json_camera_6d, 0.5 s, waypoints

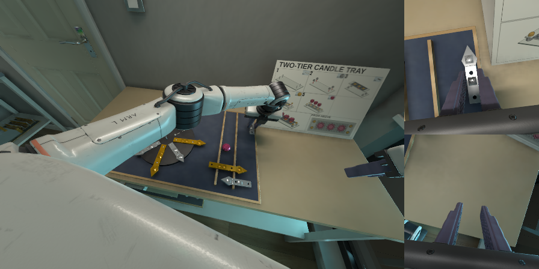R 412 97 348, 16 39 91, 99 -8 -14, 35. L 248 -46 664, 7 30 95, 98 15 -12, 21. Base. Head 23 50. Camera 507, 0 -64 -77
{"right": {"position": [0.412, 0.097, 0.348], "rotation": [-0.016, -0.917, 0.399, 0.987, -0.079, -0.142], "gripper": 0.035}, "left": {"position": [0.248, -0.046, 0.664], "rotation": [0.184, -0.941, 0.286, 0.980, 0.154, -0.123], "gripper": 0.021}, "base": [0.000, 0.000, 0.000], "head": [0.404, 0.881]}

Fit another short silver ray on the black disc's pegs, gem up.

{"right": {"position": [0.412, 0.097, 0.348], "rotation": [-0.016, -0.917, 0.399, 0.987, -0.079, -0.142], "gripper": 0.035}, "left": {"position": [0.219, -0.065, 0.636], "rotation": [0.238, -0.929, 0.283, 0.967, 0.199, -0.161], "gripper": 0.009}, "base": [0.000, 0.000, 0.000], "head": [0.404, 0.881]}
